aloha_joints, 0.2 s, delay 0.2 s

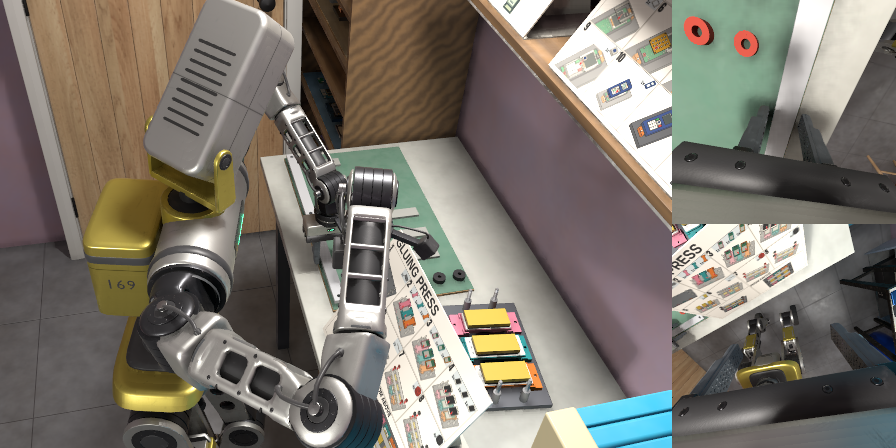R joints 108 41 -64 117 -59 115 -94, 308 -150 419, 0 0 -100, 0 -100 0, 110. L joints 84 84 -125 126 -117 58 -25, 264 342 31, 0 0 -100, -97 -26 0, 38. Torso joints 462. Base. Camera 239 -881 1211, 3 75 -66, 100 1 5
[1.464, 1.459, -2.180, 2.197, -2.047, 1.019, -0.432, 0.34, 1.876, 0.715, -1.119, 2.037, -1.024, 2.013, -1.639, 1.00, 0.462, 0.000, 0.000, 0.000]

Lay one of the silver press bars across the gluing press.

[1.464, 1.459, -2.180, 2.197, -2.048, 1.019, -0.431, 0.15, 1.876, 0.715, -1.120, 2.037, -1.024, 2.013, -1.639, 1.00, 0.462, 0.000, 0.000, 0.000]
